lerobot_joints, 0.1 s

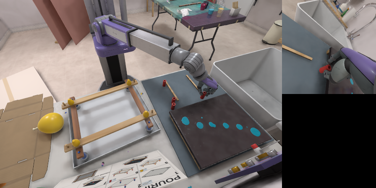R joints -22 95 288 25 -66 -57, 808 389 74, 13 -4 -99, 32 95 0, 11, tips 15 35 121, 24 62 122, 6 60 122, -8 29 70, -16 30 60. Torso joints 513. Base. Camera 1147 -75 639, -62 19 -76, 32 95 -3
{"j1.pos": -21.9, "j2.pos": 94.8, "j3.pos": 287.9, "j4.pos": 25.2, "j5.pos": -66.0, "j6.pos": -56.7, "grip.pos": 12, "thumb_x.pos": 15.3, "thumb_y.pos": 35.1, "thumb_z.pos": 121.1, "index_x.pos": 24.3, "index_y.pos": 61.6, "index_z.pos": 122.5, "middle_x.pos": 6.1, "middle_y.pos": 60.3, "middle_z.pos": 122.4, "ring_x.pos": -8.1, "ring_y.pos": 28.9, "ring_z.pos": 69.6, "little_x.pos": -16.3, "little_y.pos": 29.8, "little_z.pos": 60.2, "t1.pos": 512.8, "forward.pos": 0.0, "left.pos": 0.0, "turn_left.pos": 0.0}

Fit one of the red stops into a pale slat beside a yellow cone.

{"j1.pos": -20.1, "j2.pos": 96.8, "j3.pos": 269.7, "j4.pos": 21.9, "j5.pos": -65.7, "j6.pos": -50.1, "grip.pos": 0, "thumb_x.pos": 17.0, "thumb_y.pos": 46.5, "thumb_z.pos": 116.3, "index_x.pos": 23.0, "index_y.pos": 54.9, "index_z.pos": 120.7, "middle_x.pos": 6.3, "middle_y.pos": 53.8, "middle_z.pos": 119.8, "ring_x.pos": -8.1, "ring_y.pos": 27.9, "ring_z.pos": 65.5, "little_x.pos": -16.3, "little_y.pos": 30.8, "little_z.pos": 58.2, "t1.pos": 512.8, "forward.pos": 0.1, "left.pos": 0.1, "turn_left.pos": 0.0}
